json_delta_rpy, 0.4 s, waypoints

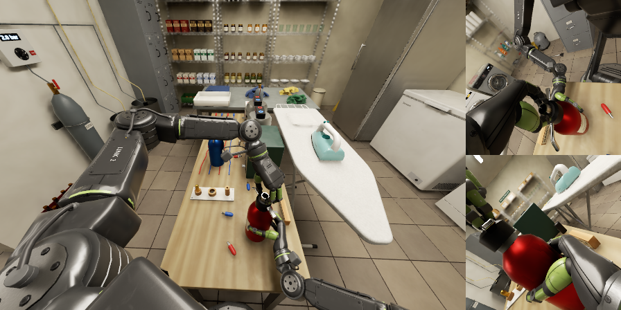R 424 112 113, 22 97 -9, 98 -22 1, 90, tips 16 -11 122, 21 94 127, 5 93 126, -12 93 122, -27 92 108. L 418 110 256, 1 0 -100, 33 94 0, 19, tips 14 -31 124, 24 -65 125, 6 -65 124, -10 -42 56, -22 -42 51. Base. Head 30 39. Camera 96 45 689, 67 39 -63, 50 -87 0

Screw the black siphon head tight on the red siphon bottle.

{"right": {"position": {"x": 1.0, "y": -0.7, "z": -0.6}, "rotation": {"roll": 0.1, "pitch": 0.3, "yaw": 0.1}, "grip": 0.78, "thumb": {"thumb_x": -4.9, "thumb_y": 18.9, "thumb_z": 2.0}, "index": {"index_x": -0.5, "index_y": -10.9, "index_z": 1.4}, "middle": {"middle_x": -0.2, "middle_y": -13.6, "middle_z": -1.1}, "ring": {"ring_x": 0.1, "ring_y": -4.9, "ring_z": 0.4}, "little": {"little_x": 0.0, "little_y": -3.5, "little_z": 0.8}}, "left": {"position": {"x": 0.0, "y": -0.8, "z": -1.3}, "rotation": {"roll": 0.8, "pitch": 0.2, "yaw": -50.9}, "grip": 0.04, "thumb": {"thumb_x": 0.7, "thumb_y": -14.4, "thumb_z": -4.3}, "index": {"index_x": -1.3, "index_y": 8.0, "index_z": -2.2}, "middle": {"middle_x": 0.0, "middle_y": 3.7, "middle_z": -1.4}, "ring": {"ring_x": -0.2, "ring_y": -0.2, "ring_z": -0.1}, "little": {"little_x": 0.4, "little_y": 0.0, "little_z": -0.2}}, "base": {"forward": -0.1, "left": 0.1, "turn_left": 0.0}, "head": {"pan": 0.0, "tilt": 0.1}}
